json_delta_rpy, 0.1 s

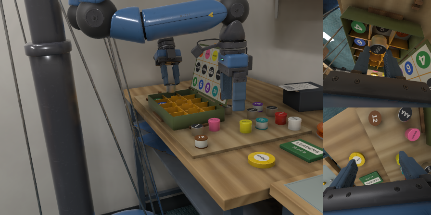R 314 -280 137, 0 0 -100, 22 97 0, 94. L 293 133 105, -7 -47 -88, 100 0 -8, 34. Base. Camera -80 -958 376, 27 91 -31, 95 -31 -6

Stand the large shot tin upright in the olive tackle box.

{"left": {"position": {"x": 0.1, "y": 0.8, "z": -5.4}, "grip": 0.01}}
